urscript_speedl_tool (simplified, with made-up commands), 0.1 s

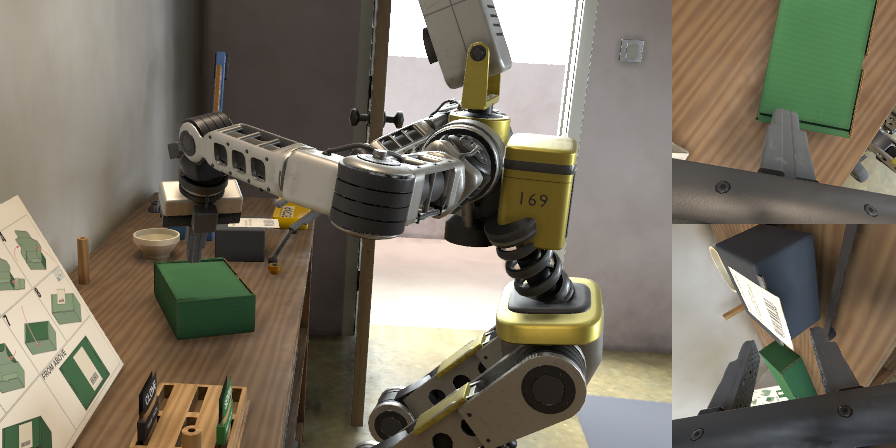R -77 408 1582, -75 50 -44, 53 85 6, 46. L -195 358 1130, -15 90 40, 93 0 37, 0. Base. Camera 1203, 1 26 97, 100 -5 0

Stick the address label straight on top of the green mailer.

right: speedl(in_tool([0.028, -0.039, 0.070, 0.00, 0.00, 0.00]), a=5)
right: rq_move(148)
left: speedl(in_tool([0.000, 0.000, 0.000, 0.00, 0.00, 0.00]), a=5)
left: rq_move(254)
set_base([0.000, 0.000, 0.00])
